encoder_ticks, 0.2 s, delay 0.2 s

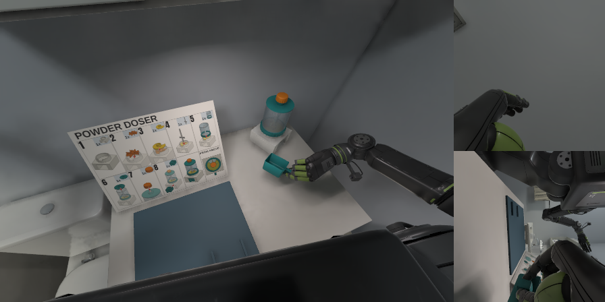R joints -7 71 -12 99 140 -76 -153, 331 -282 918, 44 63 -64, -66 71 25, 2, tips 17 34 124, 18 58 126, 6 45 62, -10 43 56, -22 42 51. L joints -1 45 74 114 88 -55 58, 326 546 1350, 82 -55 17, -48 -81 -34, 96, tips 15 12 123, 21 -106 124, 4 -106 125, -13 -107 122, -28 -104 102. Torso joints 460. Base. Head -10 53. Camera 93 -13 1421, 59 -11 -80, -18 -98 0
1969,2861,1909,3175,3636,1188,312,2,17,34,124,18,58,126,6,45,62,-10,43,56,-22,42,51,2040,2565,2889,3348,3054,1419,2705,96,15,12,123,21,-106,124,4,-106,125,-13,-107,122,-28,-104,102,460,0,0,2048,1931,2654

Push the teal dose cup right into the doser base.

2057,2828,1925,2983,3548,1086,246,0,20,52,118,19,40,118,6,45,63,-11,42,56,-22,42,51,2040,2566,2889,3348,3053,1419,2707,96,15,12,123,21,-106,124,4,-106,125,-13,-107,122,-28,-104,102,460,0,0,2048,1931,2654
